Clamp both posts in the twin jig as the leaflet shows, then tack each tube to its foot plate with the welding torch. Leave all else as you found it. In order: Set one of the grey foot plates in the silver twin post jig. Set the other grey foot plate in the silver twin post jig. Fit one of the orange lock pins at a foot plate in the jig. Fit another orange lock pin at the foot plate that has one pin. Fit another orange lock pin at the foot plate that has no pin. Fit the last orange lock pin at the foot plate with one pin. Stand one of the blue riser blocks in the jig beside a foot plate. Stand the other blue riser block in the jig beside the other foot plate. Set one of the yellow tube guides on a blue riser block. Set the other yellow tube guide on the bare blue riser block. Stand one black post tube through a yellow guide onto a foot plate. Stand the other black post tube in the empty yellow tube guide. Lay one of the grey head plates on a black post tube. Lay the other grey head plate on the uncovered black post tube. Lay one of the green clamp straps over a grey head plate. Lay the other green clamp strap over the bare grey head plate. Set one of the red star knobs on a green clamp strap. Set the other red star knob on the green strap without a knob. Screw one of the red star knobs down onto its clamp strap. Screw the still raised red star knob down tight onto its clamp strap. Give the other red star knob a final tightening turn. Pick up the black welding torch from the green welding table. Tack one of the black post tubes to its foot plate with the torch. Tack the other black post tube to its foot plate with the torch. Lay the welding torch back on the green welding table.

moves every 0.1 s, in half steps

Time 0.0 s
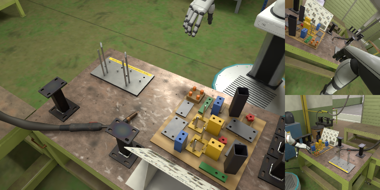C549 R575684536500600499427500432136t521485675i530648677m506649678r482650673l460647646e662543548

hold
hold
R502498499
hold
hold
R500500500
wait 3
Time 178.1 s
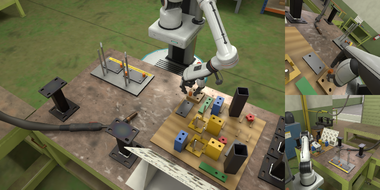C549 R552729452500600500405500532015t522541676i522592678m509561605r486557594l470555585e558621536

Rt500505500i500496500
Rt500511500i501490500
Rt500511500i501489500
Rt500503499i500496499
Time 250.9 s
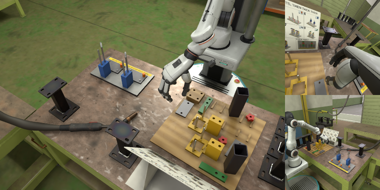C549 R531702422509599488404505473050t521531677i534602678m509602678r486557593l470555585e595588525

R554506406502468504500
R555506408502468504500
R556506406502468504500
R556506406502468504500
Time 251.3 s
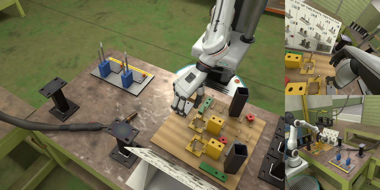C549 R543703402507600494413503451050t521531677i534602678m509602678r486557593l470555585e594592514

R555506408502470504500
R557506407501470506500
R558508409501470506500
R553508414500470504500
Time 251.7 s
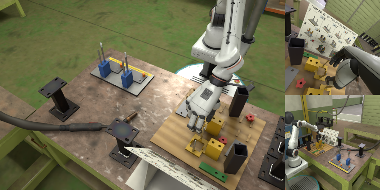C549 R556705383504600498426502433050t521531677i534602678m509602678r486557593l470555585e595598502

R549508423500474504500
R539508439498478505500
R527510455497484504500
R514514475
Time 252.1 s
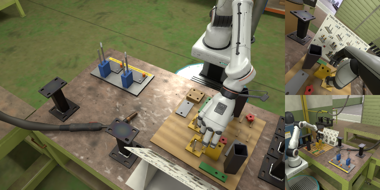C549 R564707370501600500438501422050t521531677i534602678m509602678r486557593l470555585e596603493

R505518491497496499500
R500514500
hold
hold
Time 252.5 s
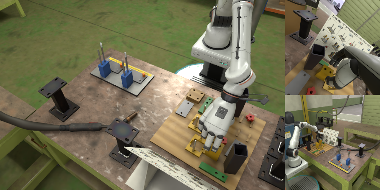C549 R565710368501600500439500421050t521531677i534602678m509602678r486557593l470555585e596605491

hold
hold
hold
R497498504
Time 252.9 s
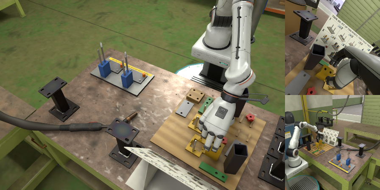C549 R565710368501600499439500421050t521531677i534602678m509602678r486557593l470555585e596605491

hold
hold
hold
hold
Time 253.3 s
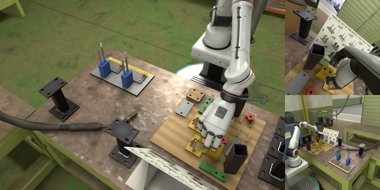C549 R565710368501600499439500421050t521531677i534602678m509602678r486557593l470555585e596605491

hold
R499512503
R497528504499502503500
R495534504
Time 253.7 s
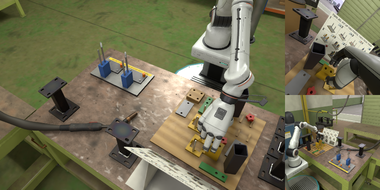C549 R564713368500600499438500421050t521531677i534602678m509602678r486557593l470555585e596605490

R497528504
R497526504
R499522503
R499512503
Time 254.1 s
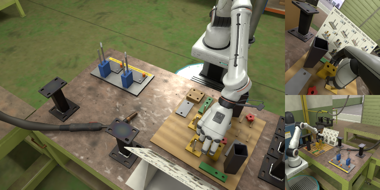C549 R564719368500600499438499421050t521531677i534602678m509602678r486557593l470555585e595607488

hold
R501498502
hold
hold
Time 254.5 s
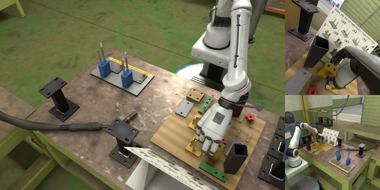C549 R564720368500600499438499421050t521531677i534602678m509602678r486557593l470555585e595607488

hold
Rt500505500i500496500m500495500
Rt500511500i500491500m500490500
Rt500512500i500489500m500488500
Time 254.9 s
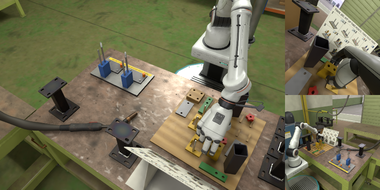C549 R564720368500600499438499421041t521535677i534598678m509598678r486557593l470555585e595607488

Rt500503499i500497500m500499499
Rt501511497i499497499m499496498r500500498l500501498
R499498503t503527491i498490496m499489494r500500496l501500496
Rt504539485i497483494m499482492r500500496l501501496
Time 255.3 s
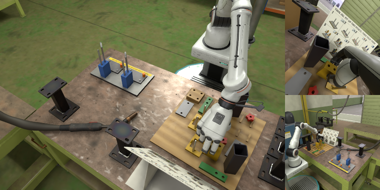C549 R564720369500600499438499421031t522541676i533593677m509593677r486557591l470556583e595607488

Rt504537486r500500496l501501496
R499490503t504537486i498482495m499481493r500500496l501501496
R499476503r500501496
R498464501t503537486r500501496l500501497
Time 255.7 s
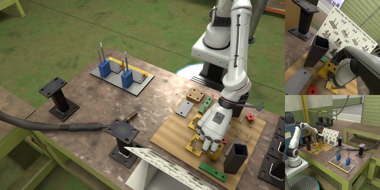C549 R564719369500600499438499421029t522542676i533593677m508593677r486558586l470557578e595607488

R500460500r500501496l500501497
R501466502
Rr499501497l500501497
hold
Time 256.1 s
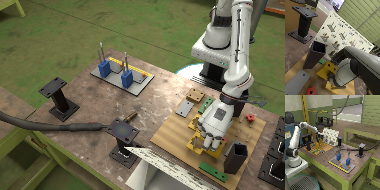C549 R564713369500600499438499421029t522542676i533593677m508593677r486558582l470558574e596605490

R499496503r499502498
hold
hold
Rr500502499l500501499
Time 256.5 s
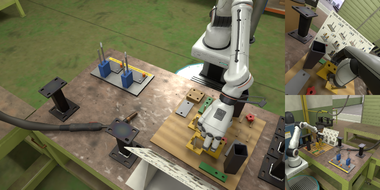C549 R564714369500600499438499421029t522542676i533593677m508593677r486560580l469559573e596605490

hold
hold
hold
hold
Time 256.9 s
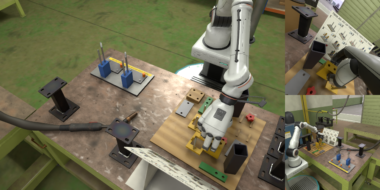C549 R564714369500600499438499421029t522542676i533593677m508593677r486561580l469560572e596605490

hold
hold
Rt502536486
hold
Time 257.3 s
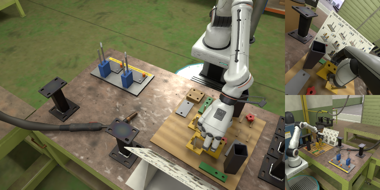C549 R564714369500600499438499421029t522542676i533593677m508593677r486561580l469560572e596605490

hold
hold
hold
hold
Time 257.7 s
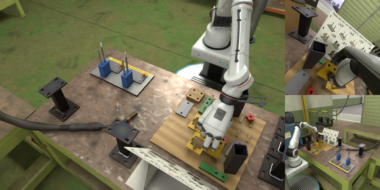C549 R564714369500600499438499421029t521542676i533593677m508593677r486561580l469560572e596605490

hold
hold
hold
hold
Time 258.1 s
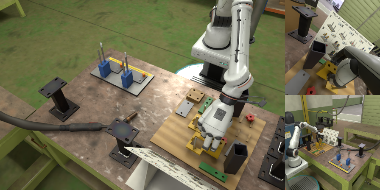C549 R564714369500600499438499421029t521542676i533593677m508593677r486561580l469560572e596605490

hold
hold
R486484513
R471474528497502504500
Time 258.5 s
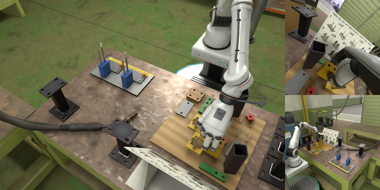C549 R563713369500600499438499421029t521542676i533593677m508593678r486561580l469560572e595605491

R454460543495504504500
R445452551495504504500t502536487m500480491
R434448561497508504500
R432448567497510504500
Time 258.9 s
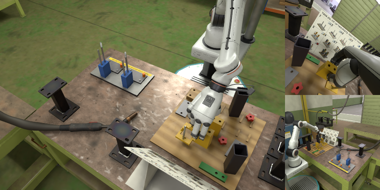C549 R551705379497600496435494424029t521542676i533593677m510593677r486561580l469560572e593598501

R432446569499514503500
R432446571500518500500
R434448575502524499500
R436450578503530496500
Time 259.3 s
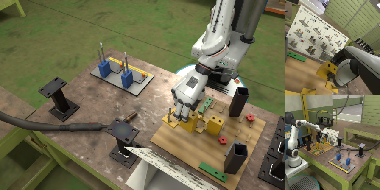C549 R536695394496600495426493433029t521542676i534592677m510593677r486561580l469560572e592592513

R439450579505534496500
R439450579505536497500
R439452579506536499500
R439452581506534499500
